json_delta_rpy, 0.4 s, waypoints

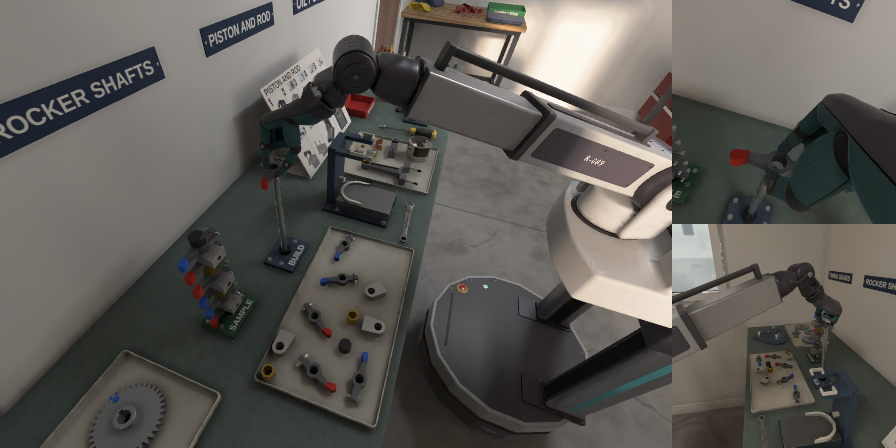R 774 327 273, 6 35 -93, 99 -16 0, 5, tips 15 30 122, 15 68 123, 7 33 70, -8 29 64, -17 31 57. Base. Camera 499 749 624, 22 -66 -72, -93 -36 4

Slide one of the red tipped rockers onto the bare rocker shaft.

{"arm": {"position": {"x": -1.2, "y": 1.8, "z": -9.9}, "grip": 0.00, "thumb": {"thumb_x": 1.2, "thumb_y": 11.7, "thumb_z": -3.8}, "index": {"index_x": 0.8, "index_y": -12.2, "index_z": -2.3}, "middle": {"middle_x": -0.1, "middle_y": 0.1, "middle_z": -0.1}, "ring": {"ring_x": -0.2, "ring_y": 0.2, "ring_z": -1.5}, "little": {"little_x": 0.6, "little_y": -0.2, "little_z": 1.3}}, "base": {"forward": 0.1, "left": -0.1, "turn_left": 0.0}}
